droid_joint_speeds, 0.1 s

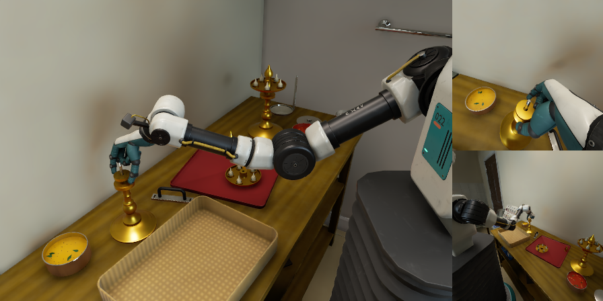R joints 53 -2 58 -8 -66 46, 730 -214 193, 24 33 -91, 81 -59 0, 36, tips 15 11 124, 15 82 125, 6 44 74, -10 41 65, -21 39 59. Torso joints 361. Base. Camera 423 505 728, 4 -84 -54, -100 -3 -2

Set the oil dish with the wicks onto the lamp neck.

[-0.14, 0.13, 0.43, 0.15, -0.27, -0.11, 0.67, 0.006, 0.063, 0.000, 0.000, -0.055, 0.000, 0.000, 0.000, 0.000, 0.000, 0.000, 0.000, 0.000, 0.000, 0.000, 0.000, 0.000, 0.000, 0.00]
